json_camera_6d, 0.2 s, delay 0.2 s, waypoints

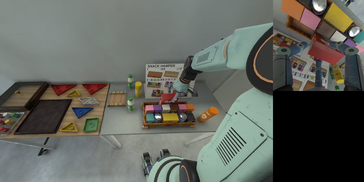R 260 32 623, -5 62 79, -100 1 -7, 70, tips 0 -43 146, 37 22 147, -37 22 146. Base. Camera 1490, 0 -63 -78
{"arm": {"position": [0.260, 0.032, 0.623], "rotation": [0.045, 0.787, -0.615, -0.998, 0.006, -0.065], "gripper": 0.070, "thumb": [0.000, -0.043, 0.146], "index": [0.037, 0.022, 0.147], "middle": [-0.037, 0.022, 0.146]}, "base": [0.000, 0.000, 0.000]}

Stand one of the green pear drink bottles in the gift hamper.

{"arm": {"position": [0.234, 0.018, 0.605], "rotation": [0.045, 0.786, -0.616, -0.998, 0.006, -0.066], "gripper": 0.069, "thumb": [0.000, -0.042, 0.146], "index": [0.038, 0.023, 0.147], "middle": [-0.037, 0.021, 0.146]}, "base": [0.000, 0.000, 0.000]}
